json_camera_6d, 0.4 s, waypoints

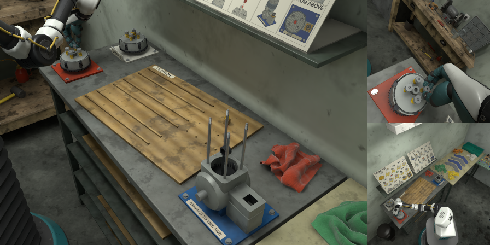R -429 -309 1474, 0 79 61, -84 -33 43, 9, tips 15 34 124, 24 58 125, 6 59 125, -10 42 56, -22 42 51. Base. Camera 759, 0 -79 -61
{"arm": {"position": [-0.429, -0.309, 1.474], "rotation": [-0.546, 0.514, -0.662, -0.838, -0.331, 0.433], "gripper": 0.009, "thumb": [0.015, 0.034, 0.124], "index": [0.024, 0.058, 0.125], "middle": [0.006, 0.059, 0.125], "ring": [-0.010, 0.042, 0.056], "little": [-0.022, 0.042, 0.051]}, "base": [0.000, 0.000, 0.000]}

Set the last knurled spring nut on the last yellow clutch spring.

{"arm": {"position": [-0.429, -0.310, 1.475], "rotation": [-0.997, 0.050, -0.059, -0.077, -0.615, 0.785], "gripper": 0.000, "thumb": [0.015, 0.044, 0.121], "index": [0.023, 0.052, 0.123], "middle": [0.006, 0.054, 0.123], "ring": [-0.010, 0.043, 0.056], "little": [-0.022, 0.042, 0.051]}, "base": [0.000, 0.000, 0.000]}
